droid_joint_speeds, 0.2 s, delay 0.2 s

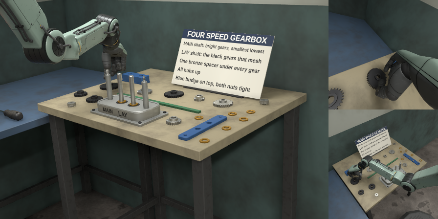R joints -19 27 70 15 -62 -12, 691 289 40, -6 11 -99, 86 52 0, 17, tips 22 31 129, 23 82 131, 8 53 89, -13 48 80. Torso joints 690. Base. Camera -426 -1104 494, 67 67 -32, 69 -72 -6

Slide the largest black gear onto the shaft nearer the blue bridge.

[-0.07, 0.04, -0.26, -0.01, 0.23, 0.02, 0.85, 0.000, 0.000, 0.000, 0.000, 0.000, 0.000, 0.000, 0.000, 0.000, 0.000, 0.000, 0.000, 0.000, 0.000, 0.000, 0.00]
